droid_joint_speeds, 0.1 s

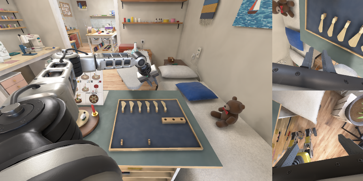R joints 161 65 -120 108 128 -115 44, 300 -320 455, 0 0 -100, 0 -100 0, 110. L joints 92 75 -97 91 82 -52 71, 547 436 207, 57 -4 -82, -64 60 -47, 24. Torso joints 417. Base. Head 50 34. Camera 97 68 539, 53 63 -56, 77 -64 0

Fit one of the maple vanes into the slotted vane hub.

[0.00, 0.00, 0.00, 0.00, 0.01, 0.00, 0.00, 0.00, 0.44, -0.10, -0.43, -0.13, 0.23, -0.69, -0.17, 0.78, -0.001, 0.000, 0.000, 0.00, 0.00, 0.00]
